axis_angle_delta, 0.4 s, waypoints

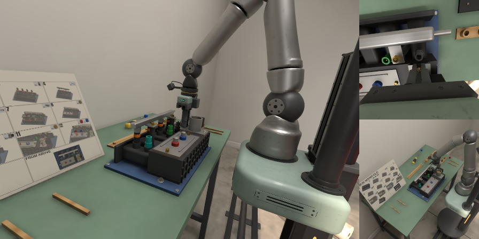R 370 -10 107, 0 0 -100, -3 -100 0, 9. Base. Camera 135 655 311, 35 -90 -26, -91 -39 12

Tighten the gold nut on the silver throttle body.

position: -0.1 -0.2 0.0; rotation: 0.00 0.00 -1.00 31.1; gripper: 2.4
